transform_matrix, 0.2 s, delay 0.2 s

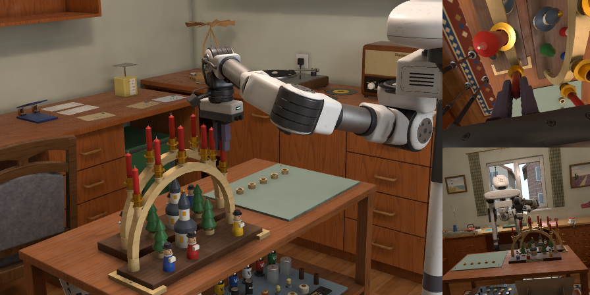R 676 121 247, 0 0 -100, 98 -18 0, 13. Base. Camera -143 1484 706, 50 -82 -28, -86 -51 -3
matrix: 0.183 0.983 -0.004 0.676 0.983 -0.183 0.003 0.121 0.002 -0.005 -1.000 0.247; gripper: 0.013
base: 0.000 0.000 0.000

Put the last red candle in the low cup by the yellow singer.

matrix: 0.183 0.983 -0.003 0.676 0.983 -0.183 0.002 0.121 0.002 -0.004 -1.000 0.245; gripper: 0.000
